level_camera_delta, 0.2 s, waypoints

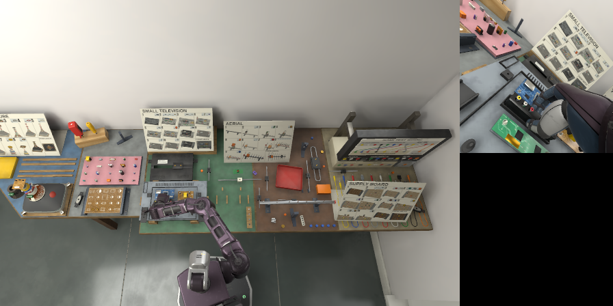R -360 1620 468, 3 100 3, -1 -3 100, 12, tips 13 27 104, 19 52 104, 6 52 104, -8 36 47, -18 35 42. Base. Camera 2472, 1 90 43, 100 -1 0

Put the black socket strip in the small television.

R500506498500500500488t503523490i499491497m499488495r500499501l500500500 B500500500
